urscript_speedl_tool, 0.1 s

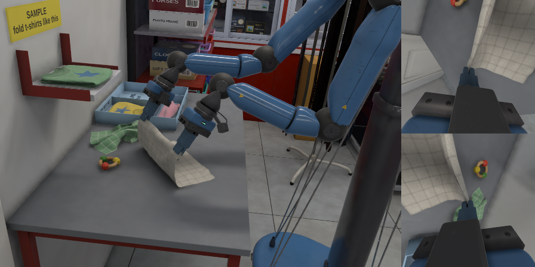R -160 497 1136, -46 84 -28, -72 -54 -44, 2. L -29 498 919, -50 84 -21, 72 54 43, 2. Base. Camera 1443, 3 43 90, 100 -7 0

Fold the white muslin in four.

speedl(in_tool([-0.003, 0.006, 0.028, 0.00, 0.00, 0.00]), a=5) # right
rq_move(255) # right
speedl(in_tool([-0.002, -0.007, 0.029, -0.04, -0.01, 0.02]), a=5) # left
rq_move(255) # left
set_base([0.000, 0.000, 0.00])
